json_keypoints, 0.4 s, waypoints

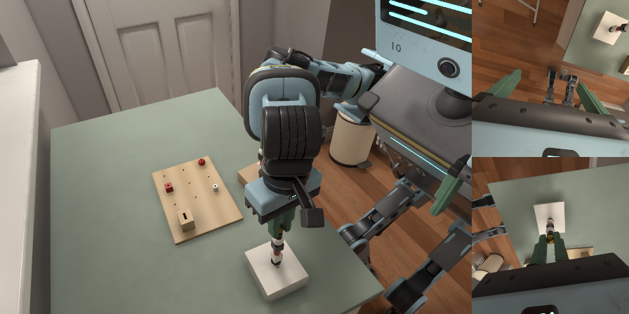R 571 1 162, 0 0 -100, 100 3 0, 15. L 420 206 278, 0 0 -100, 0 -100 0, 110. Base. Camera 778 251 617, -34 -66 -67, -88 48 -3
{"right": {"points": [571.7, 1.1, 281.7, 554.0, 0.0, 161.7, 588.6, 1.1, 161.6]}, "left": {"points": [420.3, 206.3, 398.0, 420.2, 141.2, 278.1, 420.1, 271.2, 278.0]}, "base": [0.0, 0.0, 0.000]}

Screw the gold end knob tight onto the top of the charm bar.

{"right": {"points": [572.0, 0.7, 282.6, 564.6, 7.5, 162.6, 578.3, -7.1, 162.6]}, "left": {"points": [420.3, 206.6, 397.8, 420.2, 141.4, 277.9, 420.1, 271.4, 277.7]}, "base": [-0.1, 0.0, 0.000]}
